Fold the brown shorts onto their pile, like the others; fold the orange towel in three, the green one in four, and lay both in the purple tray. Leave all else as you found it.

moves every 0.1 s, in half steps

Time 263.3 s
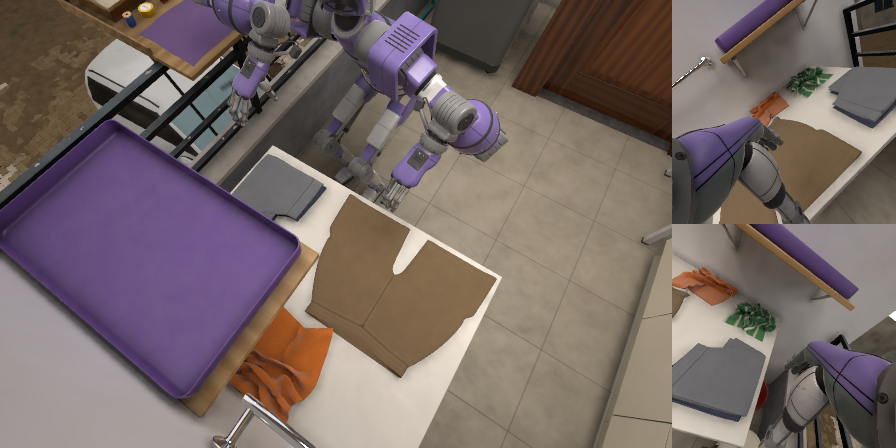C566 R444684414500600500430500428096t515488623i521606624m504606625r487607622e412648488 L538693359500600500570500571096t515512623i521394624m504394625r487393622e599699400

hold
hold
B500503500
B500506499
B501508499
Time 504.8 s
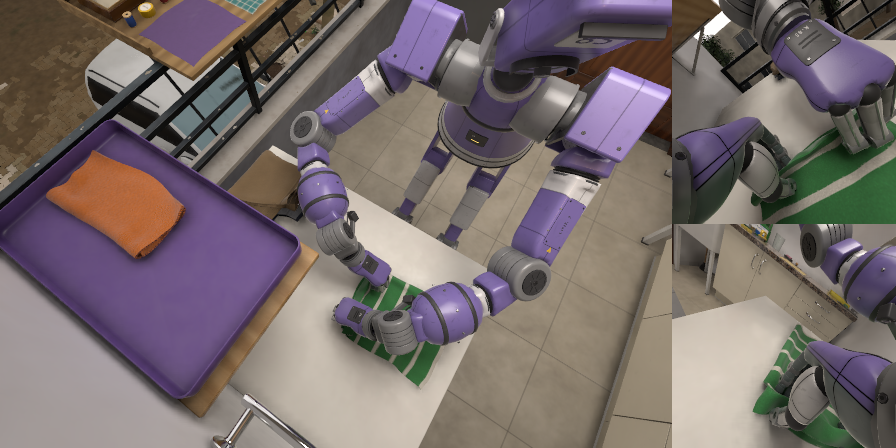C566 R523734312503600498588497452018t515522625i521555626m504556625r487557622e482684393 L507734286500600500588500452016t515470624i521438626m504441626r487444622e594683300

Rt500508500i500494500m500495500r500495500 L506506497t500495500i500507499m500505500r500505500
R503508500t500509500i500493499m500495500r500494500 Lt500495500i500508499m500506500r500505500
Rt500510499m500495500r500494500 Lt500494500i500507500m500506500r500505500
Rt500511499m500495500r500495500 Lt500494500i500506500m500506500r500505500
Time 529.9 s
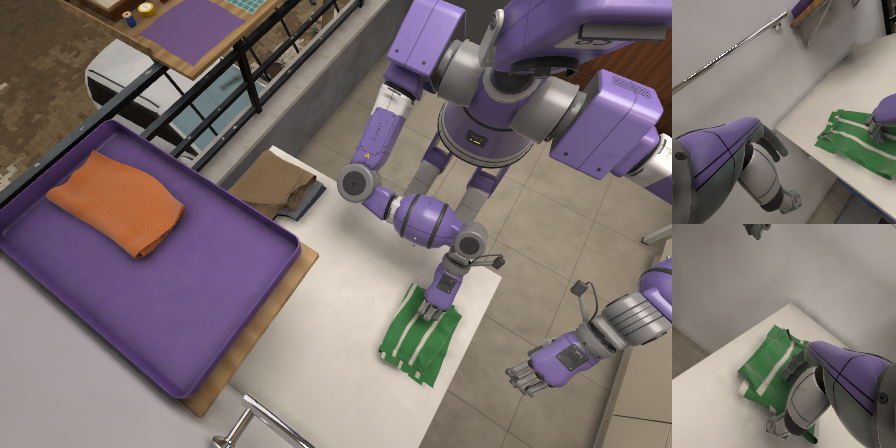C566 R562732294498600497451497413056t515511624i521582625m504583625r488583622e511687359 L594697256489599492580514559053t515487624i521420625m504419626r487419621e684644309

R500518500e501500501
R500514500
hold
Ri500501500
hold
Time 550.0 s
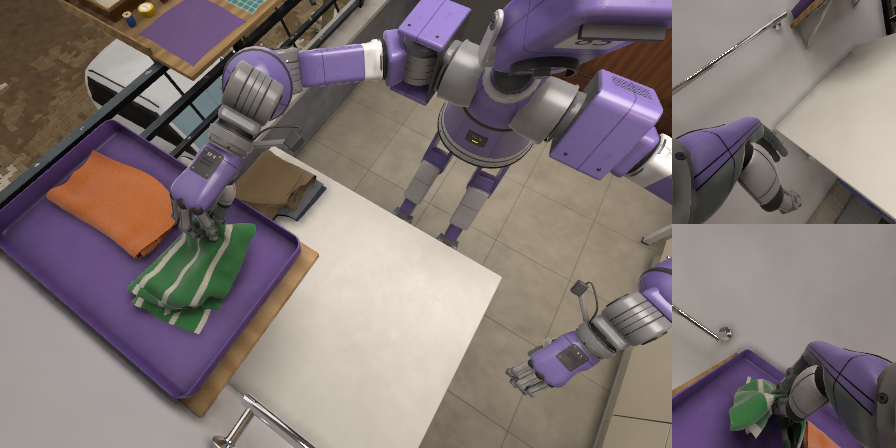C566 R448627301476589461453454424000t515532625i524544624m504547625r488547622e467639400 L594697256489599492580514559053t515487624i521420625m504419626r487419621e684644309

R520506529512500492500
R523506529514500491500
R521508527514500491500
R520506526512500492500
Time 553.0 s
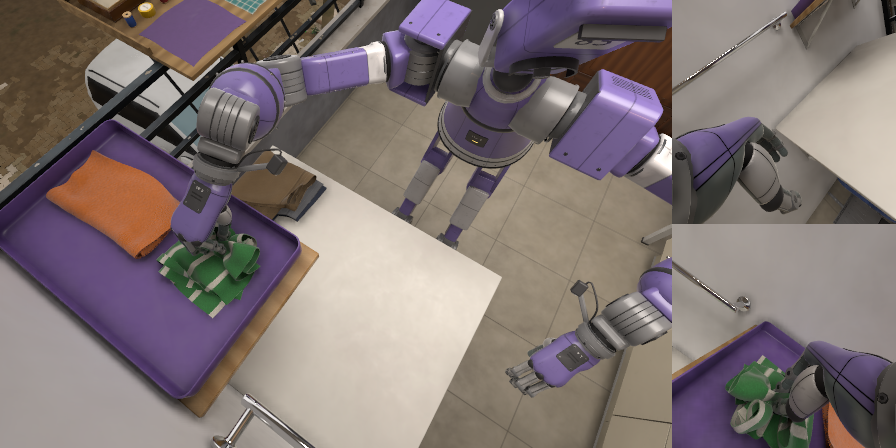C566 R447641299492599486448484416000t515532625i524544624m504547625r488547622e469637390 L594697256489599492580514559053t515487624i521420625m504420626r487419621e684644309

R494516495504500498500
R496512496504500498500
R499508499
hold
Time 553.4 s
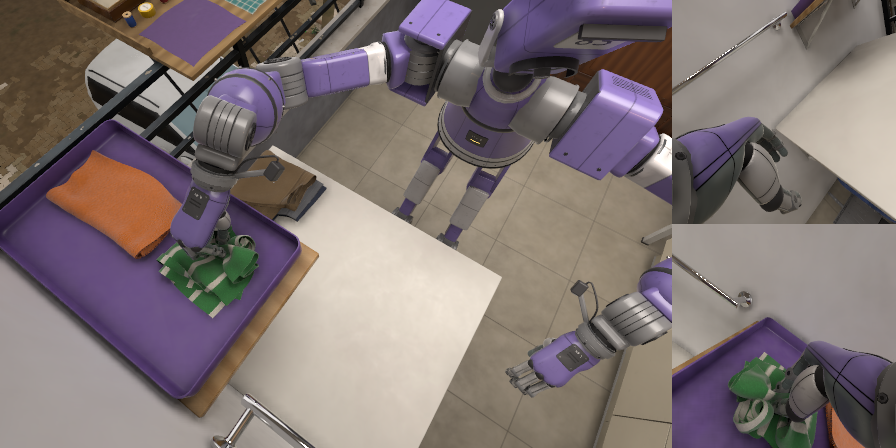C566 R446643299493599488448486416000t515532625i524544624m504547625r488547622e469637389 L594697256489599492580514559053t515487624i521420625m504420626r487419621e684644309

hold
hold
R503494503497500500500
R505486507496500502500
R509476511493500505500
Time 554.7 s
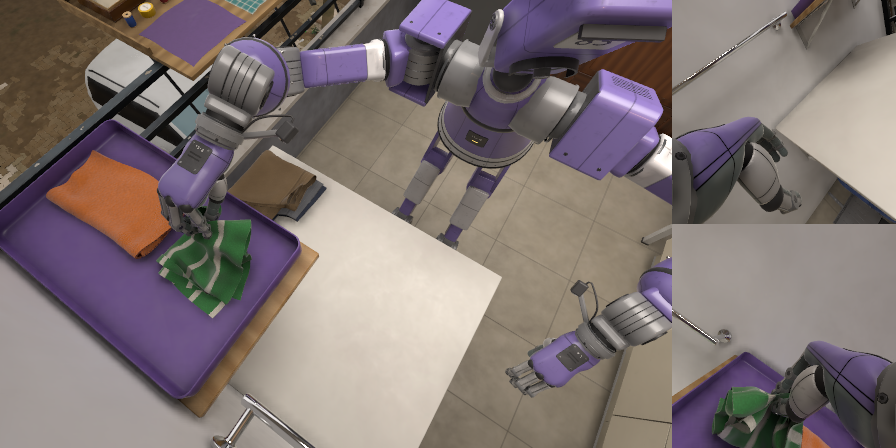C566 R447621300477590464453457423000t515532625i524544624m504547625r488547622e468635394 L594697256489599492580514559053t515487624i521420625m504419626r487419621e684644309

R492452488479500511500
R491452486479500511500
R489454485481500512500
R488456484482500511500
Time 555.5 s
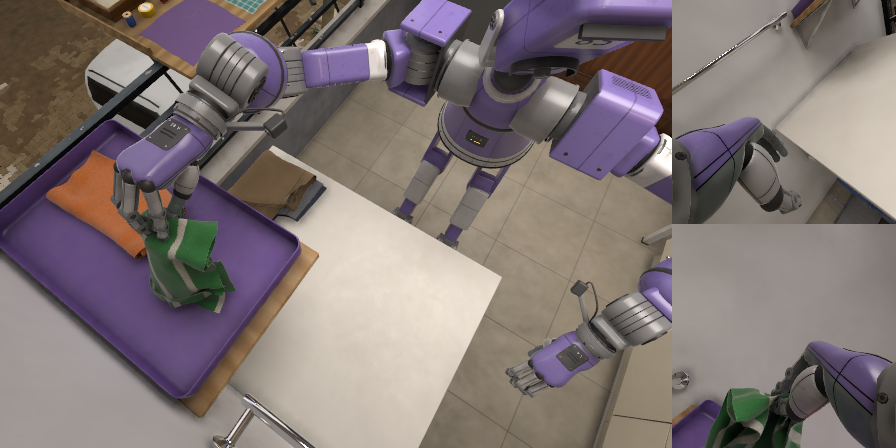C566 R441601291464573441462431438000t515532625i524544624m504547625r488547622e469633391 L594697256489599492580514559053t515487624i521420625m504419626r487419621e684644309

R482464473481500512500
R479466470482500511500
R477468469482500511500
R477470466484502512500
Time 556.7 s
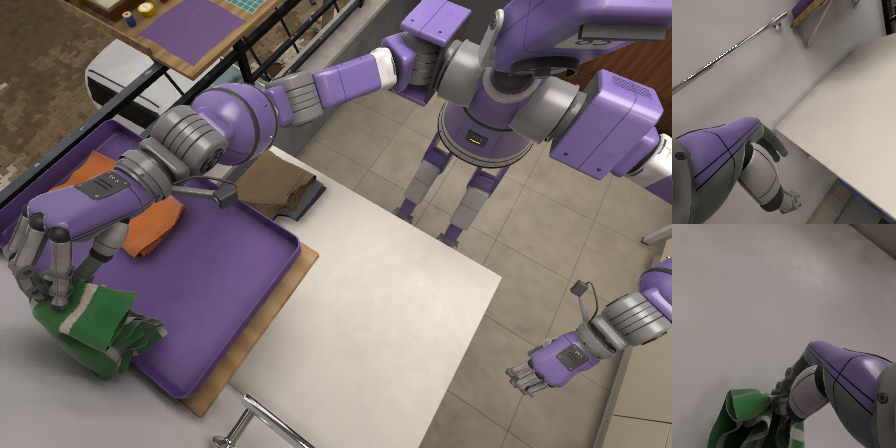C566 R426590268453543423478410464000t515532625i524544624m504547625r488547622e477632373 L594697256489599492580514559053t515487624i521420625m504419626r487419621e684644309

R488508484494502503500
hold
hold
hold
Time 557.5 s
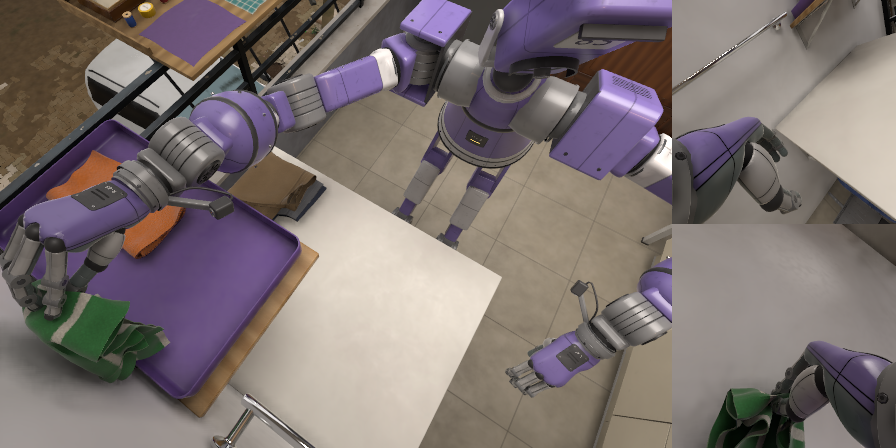C566 R425590266452541423478409465000t515532625i524544624m504547625r488547622e479632370 L594697256489599492580514559053t515487624i521420625m504420626r487419621e684644309

hold
hold
hold
hold
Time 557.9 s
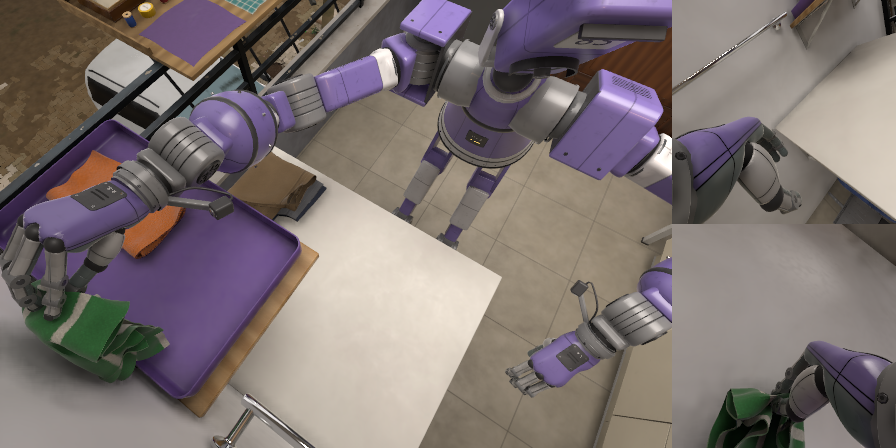C566 R425590266452541423478409465000t515532625i524544624m504547625r488547622e479632370 L594697256489599492580514559053t515487624i521420625m504419626r487419621e684644309

hold
hold
hold
hold
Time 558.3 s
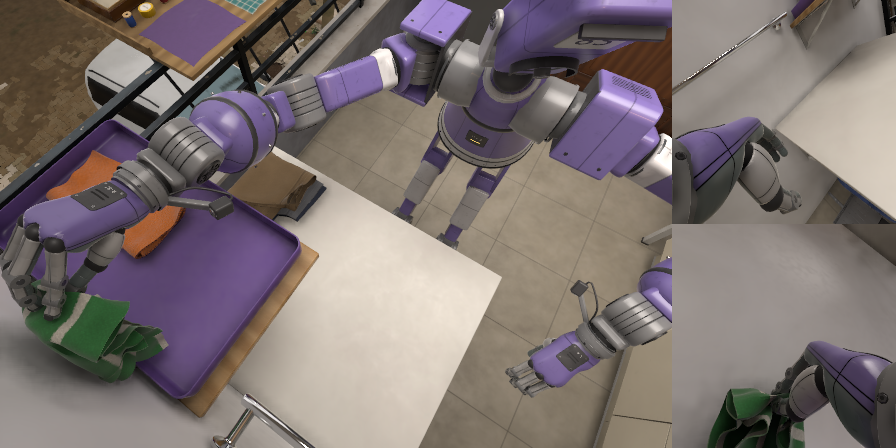C566 R425590266452541423478409465000t515532625i524544624m504547625r488547622e479632370 L594697256489599492580514559053t515487624i521420625m504419626r487419621e684644309

hold
hold
hold
hold
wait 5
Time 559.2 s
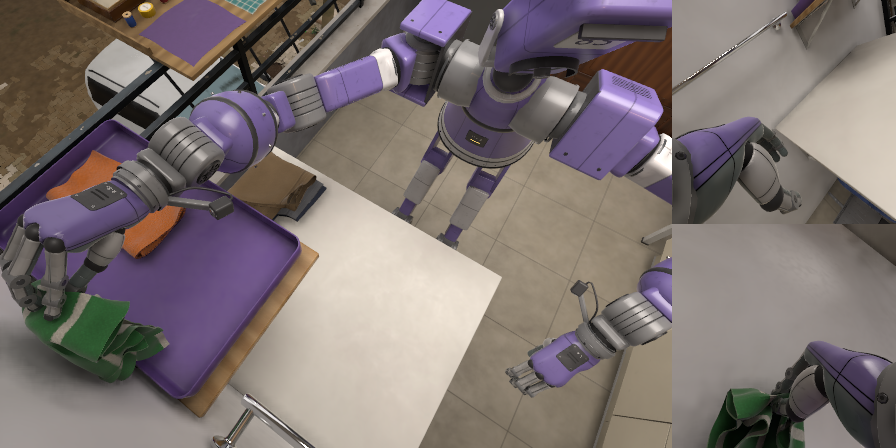C566 R425590266452541423478409465000t515532625i524544624m504547625r488547622e479632370 L594697256489599492580514559053t515487624i521420625m504420626r487419621e684644309

R503508503
R504516504
R506522508501500499500e487516518
R508524512503498497500e484516521
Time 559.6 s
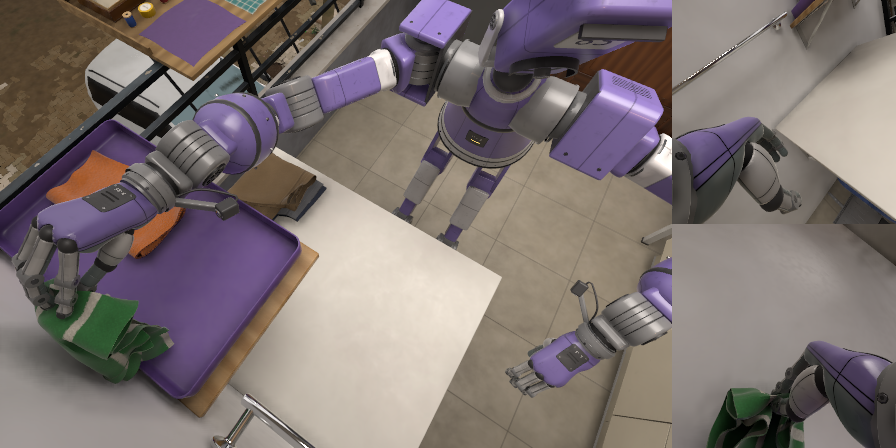C566 R426594267452542423478409465000t515532625i524544624m504547625r488547622e477634372 L594697256489599492580514559053t515487624i521420625m504419626r487419621e684644309

R512526516506498497500
R514526521508500497500
R517526526510500495500
R520528529512500492500
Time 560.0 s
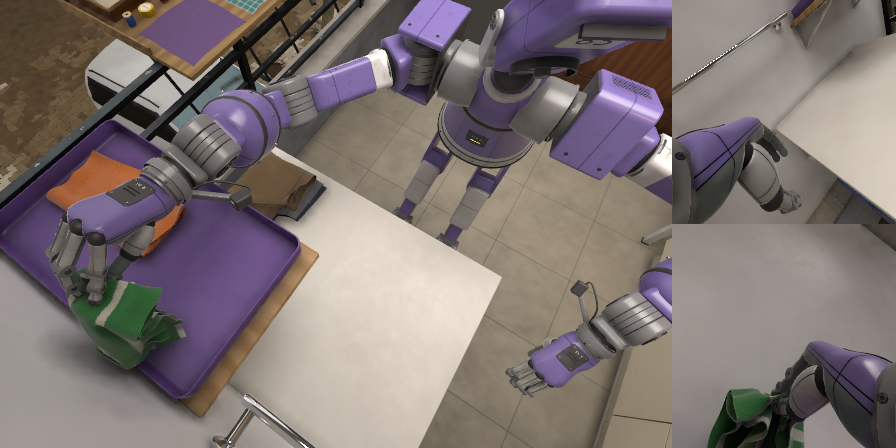C566 R429600272454548425475412459000t515532625i524544624m504547625r488547622e474639378 L594697256489599492580514559053t515487624i521420625m504420626r487419621e684644309

R521534530514500491500
R521538533515500489500
R521544533518500489500
R523546534521500486500
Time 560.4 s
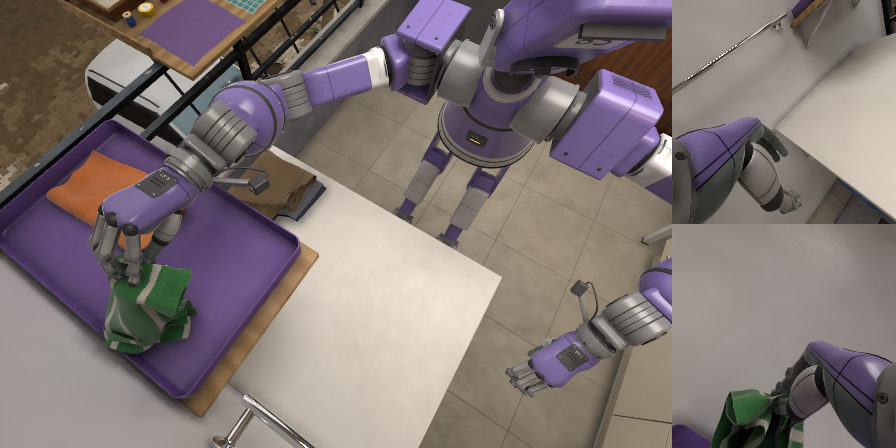C566 R434609280457559432469420450000t515532625i524544624m504547625r488547622e471643385 L594697256489599492580514559053t515487624i521420625m504419626r487419621e684644309

R524548533522498485500
R523546534523498486500
R523548534525500485500
R523548534525500485500e493494526
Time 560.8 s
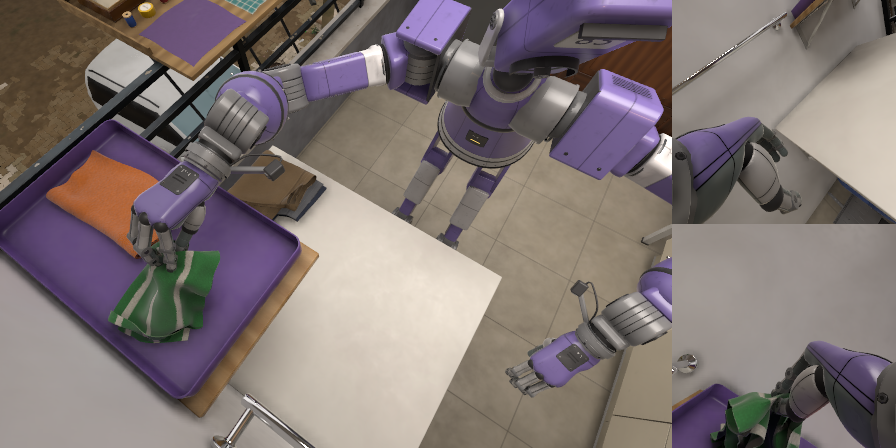C566 R439619287465574443461433437000t515532625i524544624m504547625r488547622e469644391 L594697256489599492580514559053t515487624i521420625m504420626r487419621e684644309

R523548531525500485500e494490522
R520542529525500485500
R517538526525500485500
R515532522522500488500
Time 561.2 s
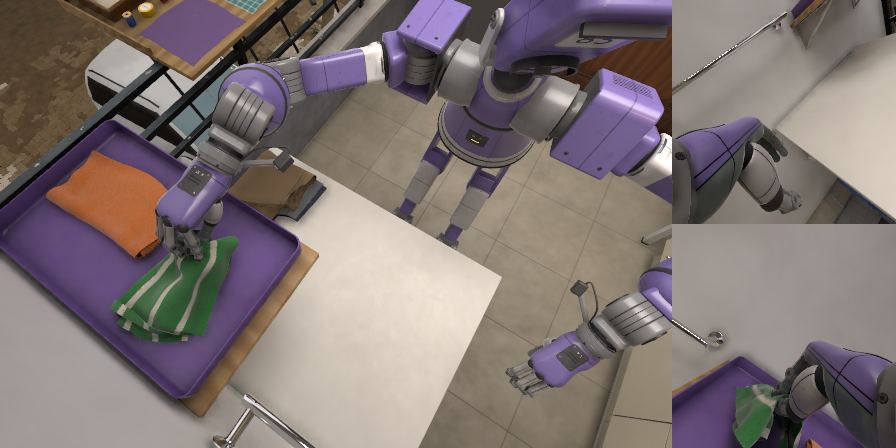C566 R443629294473586457454449427000t515532625i524544624m504547625r488547622e468642395 L594697256489599492580514559053t515487624i521420625m504420626r487419621e684643309

R512524516517500491500
R506516511511500494500
R503508506
R501502501501500499500
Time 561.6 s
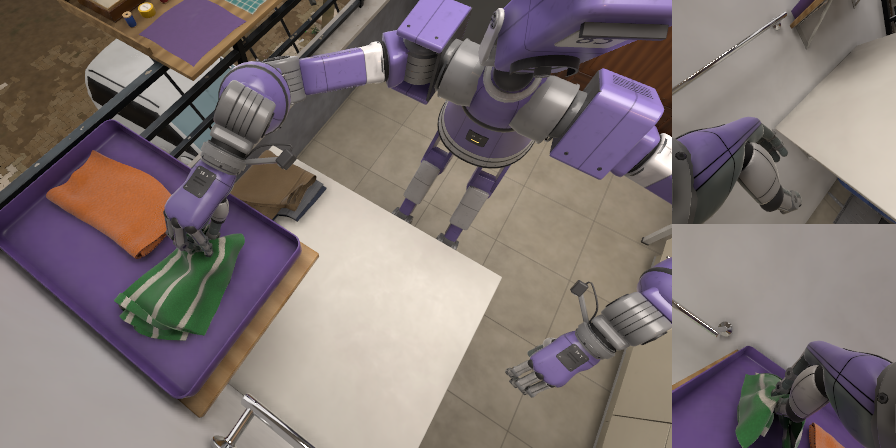C566 R445632296476590463453456424000t515532625i524544624m504547625r488547622e468642395 L594697256489599492580514559053t515487624i521420625m504419626r487419621e684643309

R500500500
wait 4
R500502500501500499500
R504508504506500497500
R510516509511500494500
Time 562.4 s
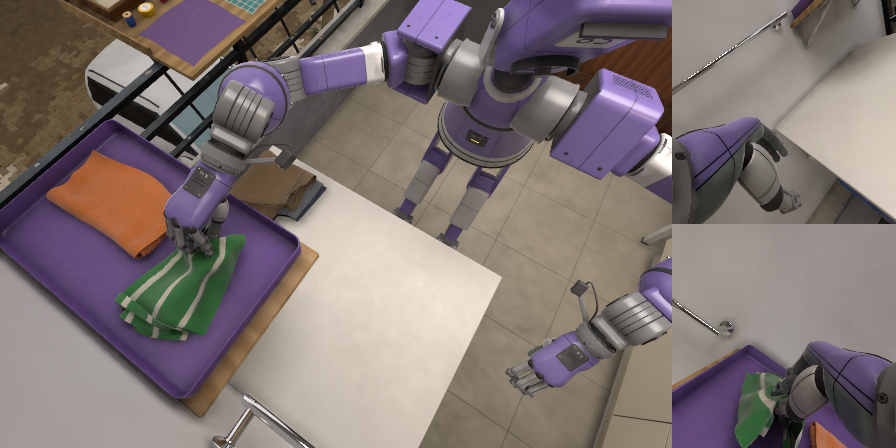C566 R445632296478591464452458423000t515532625i524544624m504547625r488547622e468642395 L594697256489599492580514559053t515487624i521420625m504419626r487419621e684643309

R513524515515500489500
R512526516518500489500
R511530518519500488500
R512530516521500486500
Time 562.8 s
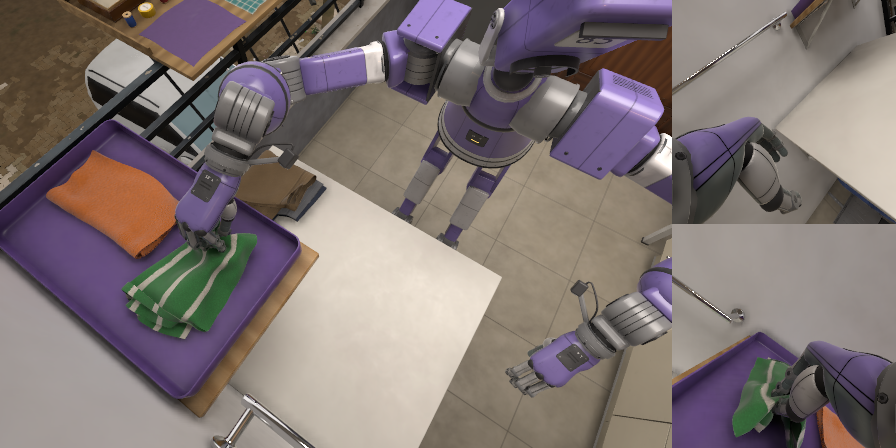C566 R448638300485596475449471419000t515532625i524544624m504547625r488547622e468641394 L594697256489599492580514559053t515487624i521420625m504419626r487419621e684643309

R509526514518500489500
R509522511515500492500
R505520507511500494500
R503516503508500494500
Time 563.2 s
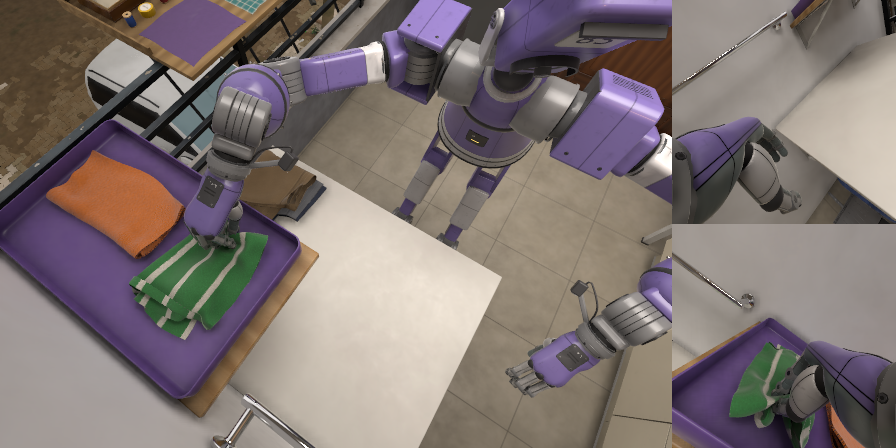C566 R450643303491599485448483416000t515532625i524544624m504547625r488547622e468641393 L594697256489599492580514559053t515487624i521420625m504419626r487419621e684643309

R501510501
hold
hold
hold
R500502500503500500500t503527490i495492496m501495497r500501500
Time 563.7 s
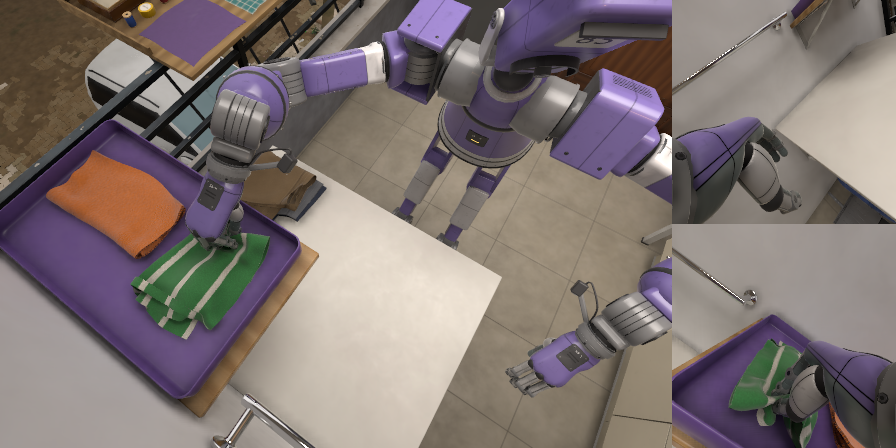C566 R450645303493599488448486416000t515532625i524544624m504547625r488547622e468641393 L594697256489599492580514559053t515487624i521420625m504419626r487419621e684643309

R499502499504500498500t502515495i497502500m500505499r499509501
Rt501497499i498517503m500522503r499522501
R499502499503500497500t501486500i498527502m500523501r499526501
R499502499506498497500t501481500i498526500m500520500r501517499
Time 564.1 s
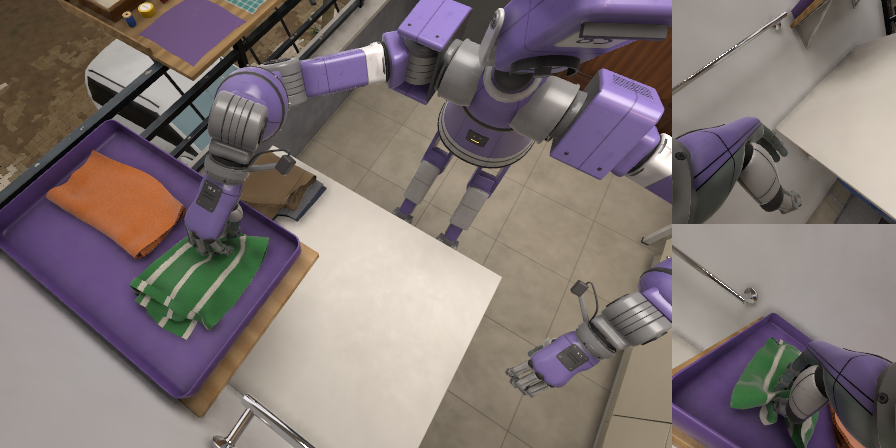C566 R450645303494599490447489416015t515531624i522559626m504564627r487565623e469640392 L594697256489599492580514559053t515487624i521420625m504420626r487419621e684643309

R498500496t500486500i498518499m500512498r501509499
R498498496501500499500t500495500i499507499m500506499r501505499
hold
R499496499r500502500
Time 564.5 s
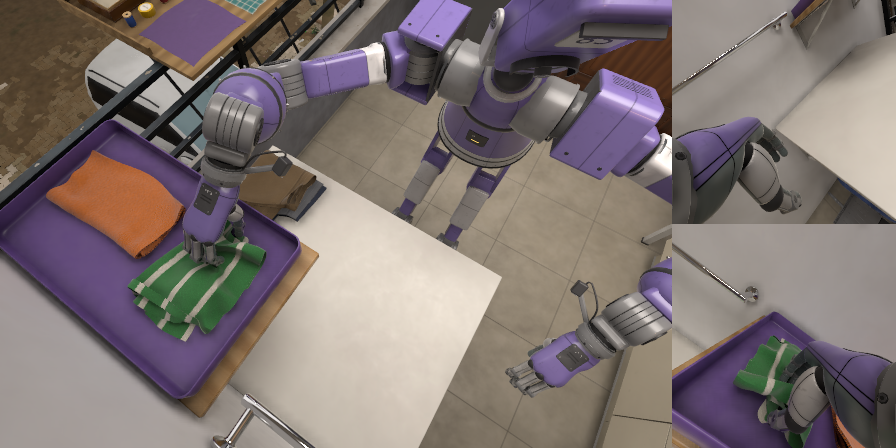C566 R450645303496600492448491415042t515518624i521575625m504575625r488575621e469640390 L594697256489599492580514559053t515487624i521420625m504420626r487419621e684643309

R499496499
R497496497
R499494499
R500488500499500501500
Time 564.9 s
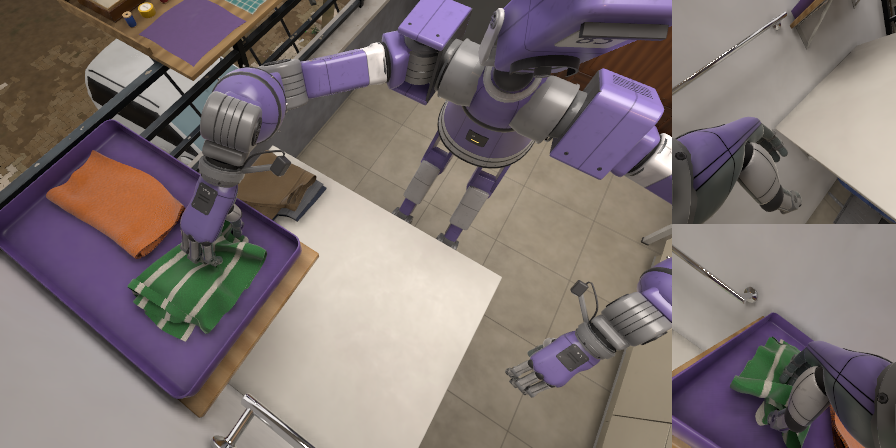C566 R449644302496600492448491415042t515518625i521575625m504575625r488576621e469639389 L594697256489599492580514559053t515487624i521420625m504419626r487419621e684643309

R500484500497500503500
R500476500497500503500
R501468501496500502500
R504460504496500502500
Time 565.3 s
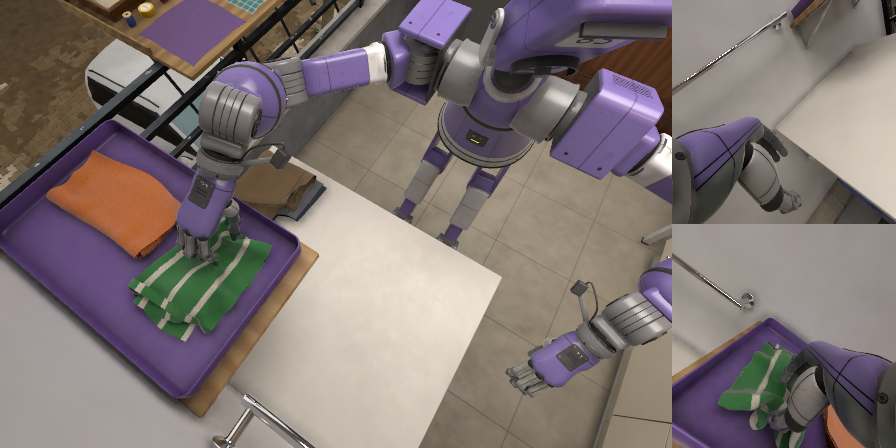C566 R449639302494599490448488415042t515518625i521575625m504575625r488576621e469637389 L594697256489599492580514559053t515487624i521420625m504419626r487419621e684643309

R506456508496500502500
R506452511496500502500
R508454512496500504500e500478506
R508460510496500504500e500478506
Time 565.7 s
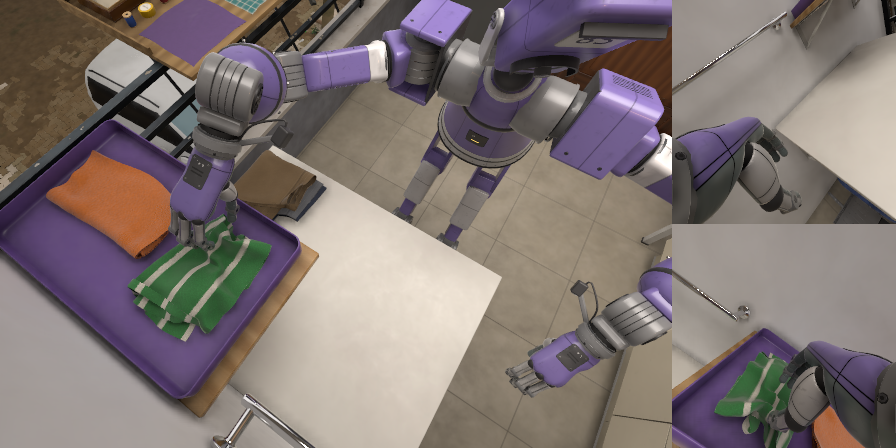C566 R451629304492599487448485416042t515518625i521575625m504575625r488576621e470633389 L594697256489599492580514559053t515487624i521420625m504420626r487419621e684644309

R506468508
R503480506497500500500
hold
hold
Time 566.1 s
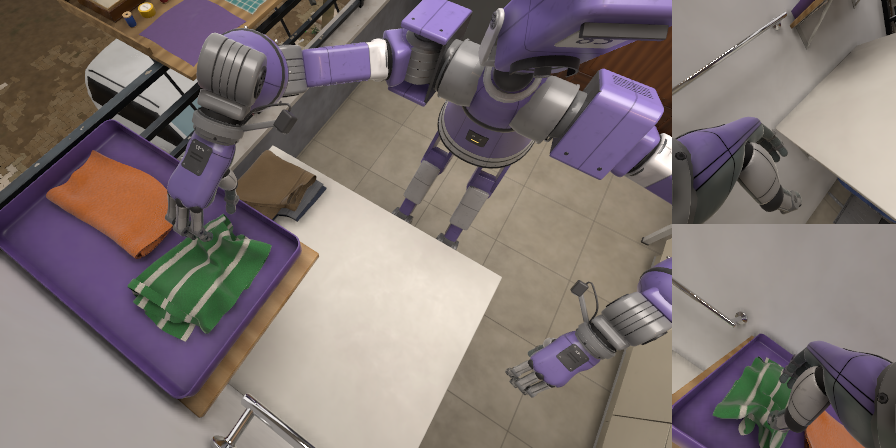C566 R451625306491598485448482416042t515518625i521575625m504575625r488576621e470631390 L594697256489599492580514559053t515487624i521420625m504420626r487419621e684644309

hold
Rt500499500i500501501m500499500
Rt499493501i499509502m500491497r500494498
Rt499482501i497520501m501477480r501478487
Rt500475499i495524498m502471461r502467467
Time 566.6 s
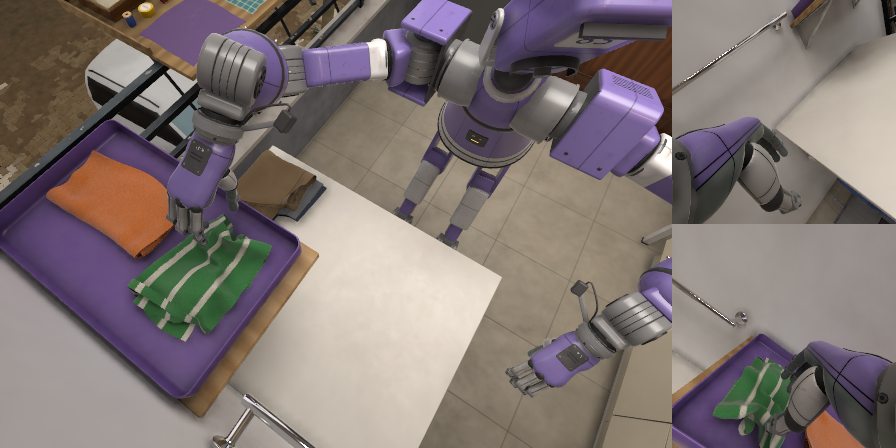C566 R451625305491598485448482416048t515511626i520585627m504565620r488568618e470631390 L594697256489599492580514559053t515487624i521420625m504420626r487419621e684644309

Rt500477498i495520497m502479455r502471453
Rt500485497i497512497m501492471r502487461
Rr501497477
Rm500500496
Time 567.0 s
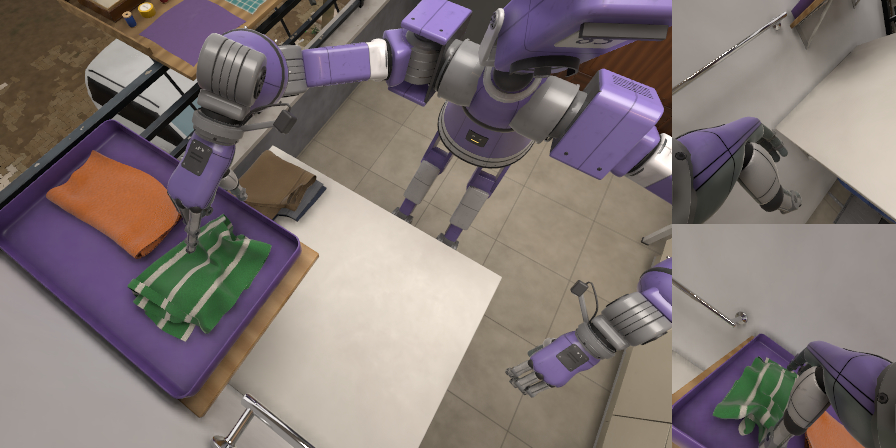C566 R451625305491598485448483416072t515488623i515605624m506544577r490540568e470631390 L594697256489599492580514559053t515487624i521420625m504419626r487419621e684644309

Rr500500496
hold
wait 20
R500500500501496501500t501510502i500490502
R503502500501490501500t501515502i500485502
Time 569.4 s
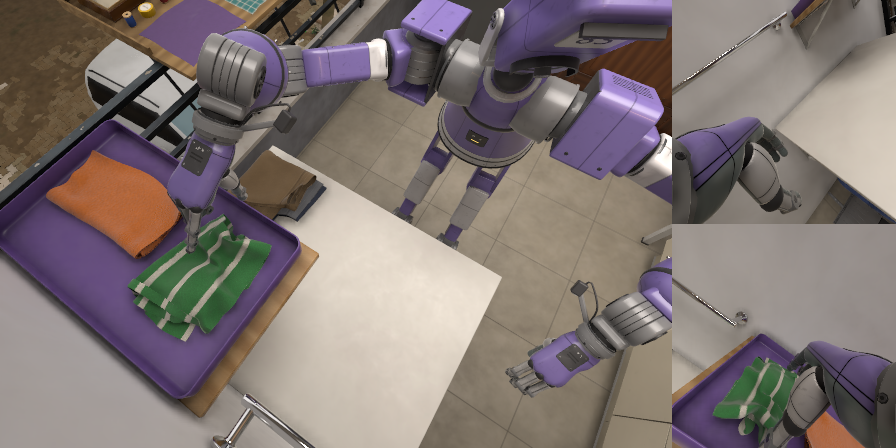C566 R451625306491598485449483416069t515489623i515604624m506544575r490540566e470631390 L594697256489599492580514559053t515487624i521420625m504420626r487419621e684644309

R504502501503482503500t500516501i500484501
R503504503504478504500t500512500i500488500
R506504503504474504500t500510500i500489500
R506504503504468504500t500512500i500488500
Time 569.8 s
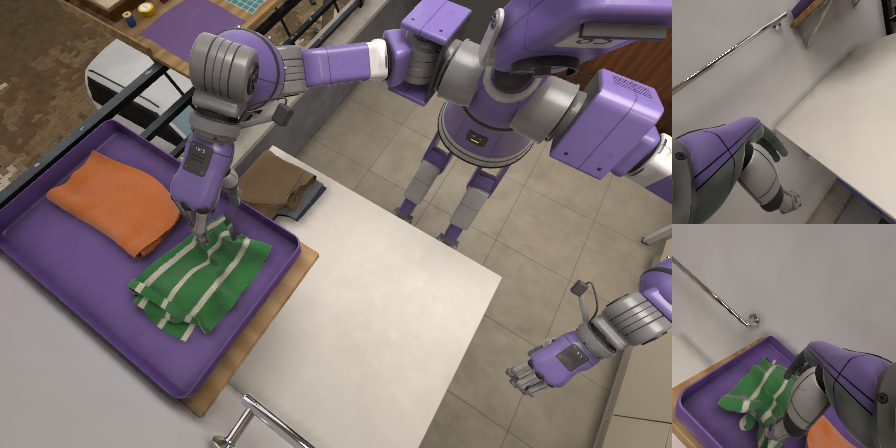C566 R452626306491599486463484408042t515507624i515585625m506544575r490540566e470631390 L594697256489599492580514559053t515487624i521420625m504419626r487419621e684644309

R506504503505466507500t500513500i500488500
R506504503505466507500t500511500i500488500
R506506503506468505500t500509500i500489500
R506506503506468505500t500509500i500494500
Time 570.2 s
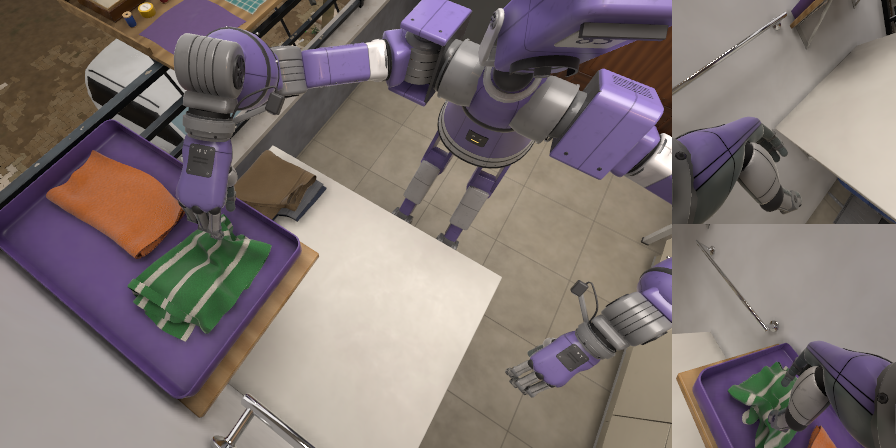C566 R454627307489599488487486402021t515521625i515571626m506544574r490540566e470632390 L594697256489599492580514559053t515487624i521420625m504420626r487419621e684644309

R504506501504466504500t500500499
R504504501504468504500t501508498i501489497m500500498r500500499
R506506503506468505500t500503500i500498500m500499500r500500501
R506506503505468507500t500507499i500494498m500500499r500500499
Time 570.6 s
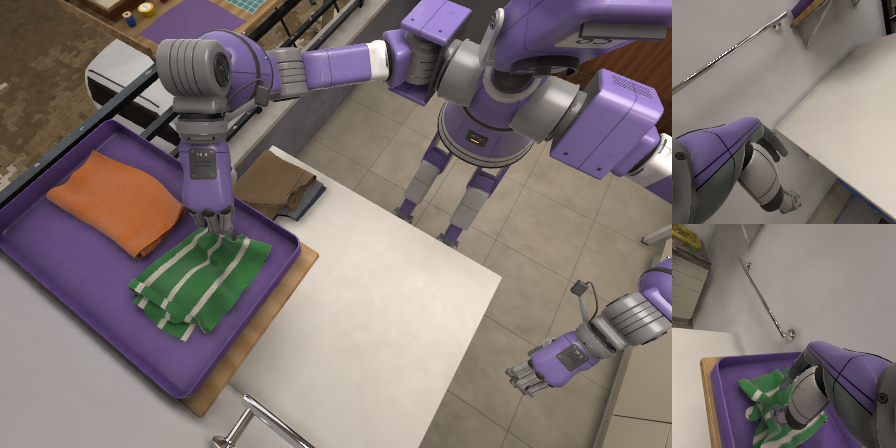C566 R455628307488599489512490401010t516528623i516562624m506544573r490540565e470631388 L594697256489599492580514559053t515487624i521420625m504420626r487419621e684644309

R507508504500466508500t499498501i499504501m500500501r500500501
R506510505499466510500t499499501
R507510507498468511500t500498501
R509512505498468511500
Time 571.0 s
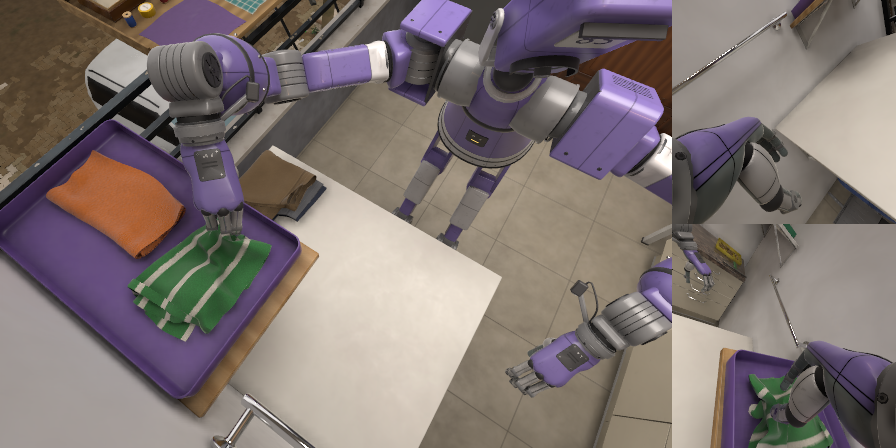C566 R456630308484598485536491407012t515527625i515565625m506544574r490540566e470633388 L594697256489599492580514559053t515487624i521420625m504419626r487419621e684644309

R506512505498470511500e497504503
R506512505498470511500i500501500e497504506
R506512505498468511500e499504504
R506512505499468510500
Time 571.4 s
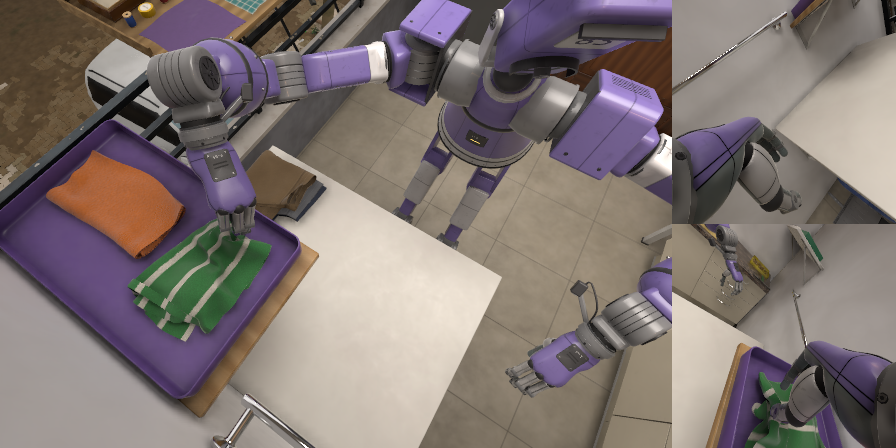C566 R457632309480596479557494418013t515527625i515566625m506544574r490540566e470634389 L594697256489599492580514559053t515487624i521420625m504420626r487419621e684644309

R506512505499468510500
R504514504498468511500
R503512503496468510500
R502514504498470509500
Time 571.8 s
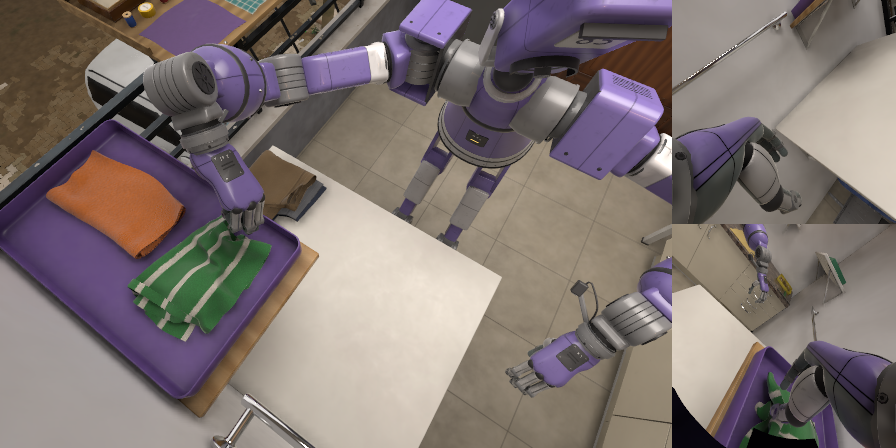C566 R458635309478594472575498434013t515527625i515566625m506544574r490540566e470635388 L594697256489599492580514559053t515487624i521420625m504419626r487419621e684644309

R503520503499480507500
R501528501500490503500
R501532501
R501528501500498500500
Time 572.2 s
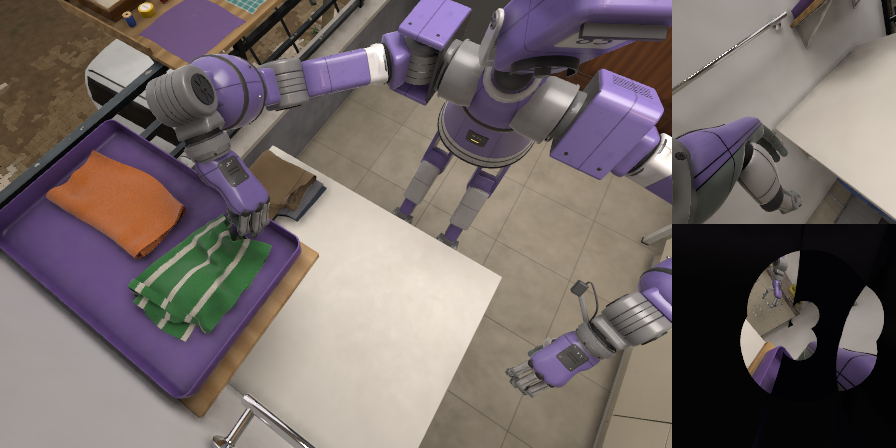C566 R459640310478593470581500442013t515527625i515566625m506544574r490540566e470638388 L594697256489599492580514559053t515487624i521420625m504419626r487419621e684644309

R500522500
R500514500
hold
hold
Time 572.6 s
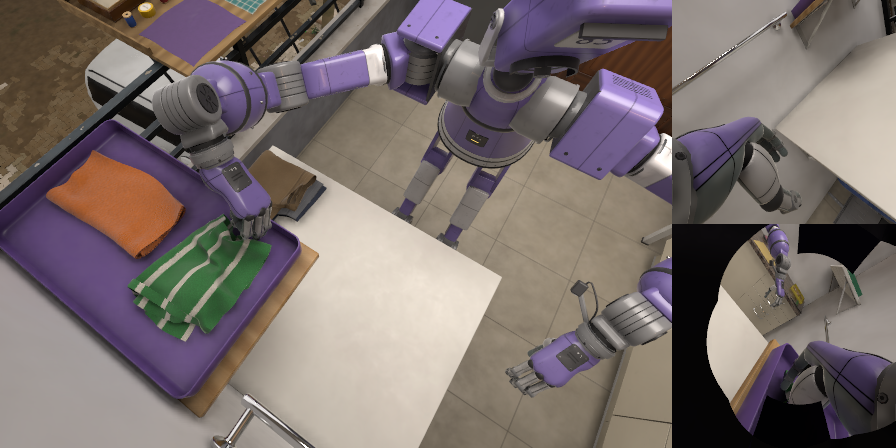C566 R459643310478593470581500442013t515527625i515566625m506544574r490540566e469641390 L594697256489599492580514559053t515487624i521420625m504419626r487419621e684644309

R500500500
hold
R500502500
R500508500496500504500
R500514500490500508500
R500516500488500508500
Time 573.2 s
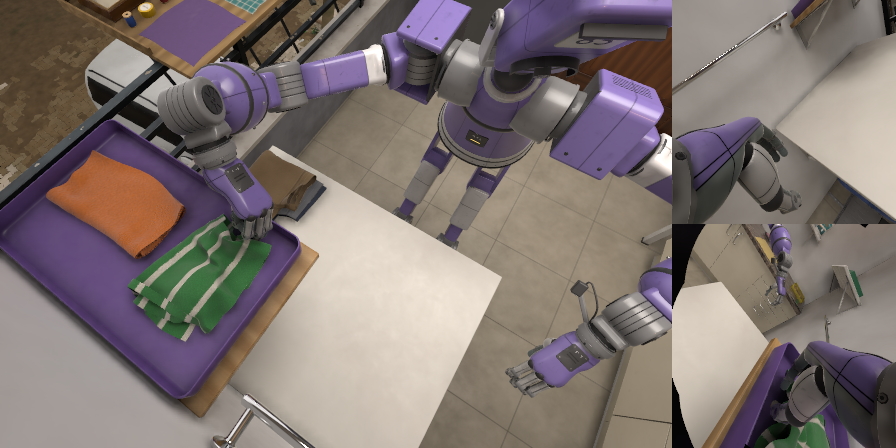C566 R459644310477592468581500442013t515527625i515566625m506544574r490540566e469643392 L594697256489599492580514559053t515487624i521420625m504420626r487419621e684644309

R497514500488500508500
R496510496490500508500
R495508493492500506500
R495504490
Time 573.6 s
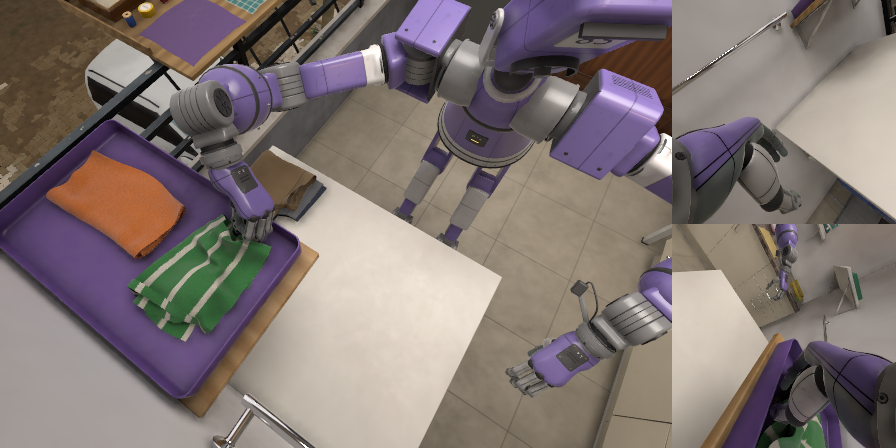C566 R458647309471587460581500442013t515527625i515566625m506544574r490540566e468646395 L594697256489599492580514559053t515487624i521420625m504419626r487419621e684644309

R494502492
hold
R500500497
hold
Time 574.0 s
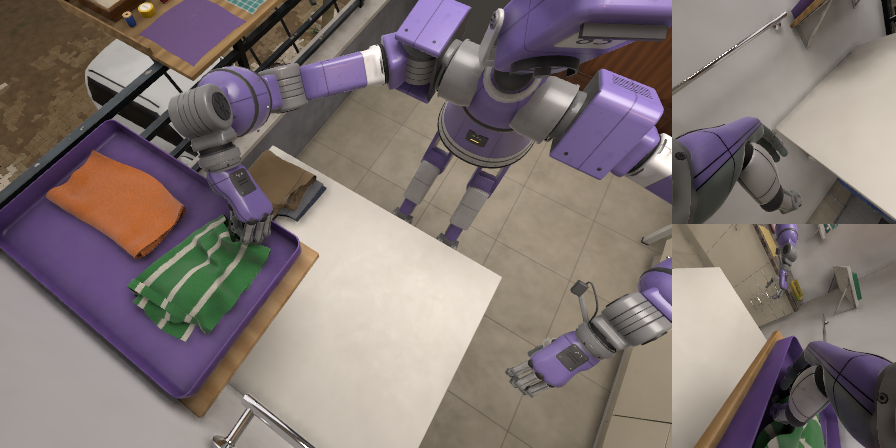C566 R457647307471587460581500442013t515527625i515566625m506544574r490540566e468646394 L594697256489599492580514559053t515487624i521420625m504420626r487419621e684644309

hold
R499500499t500504500i500498500
Rt500506500i500496500
hold
Rt500505500i500496500
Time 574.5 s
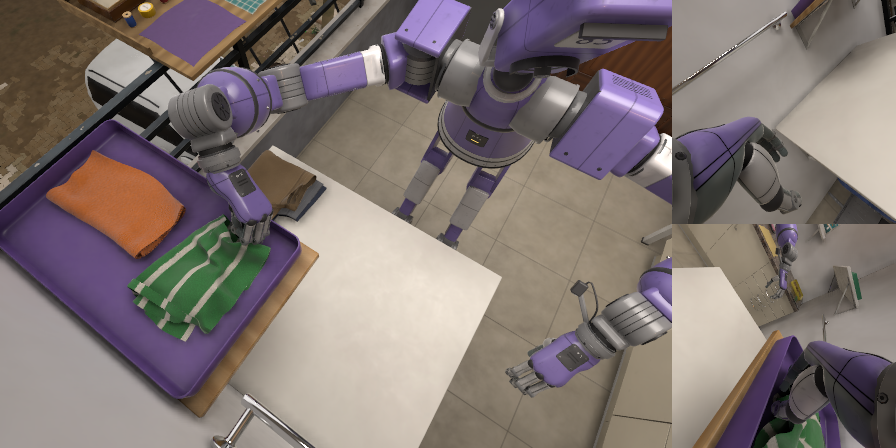C566 R457647307471587460581500442006t515532625i515563625m506544574r490540566e468646394 L594697256489599492580514559053t515487624i521420625m504419626r487419621e684644309

Rt499505500i500496500
Rt499505500i500496500
Rt500505500i501496500
Rt500505500i500496500
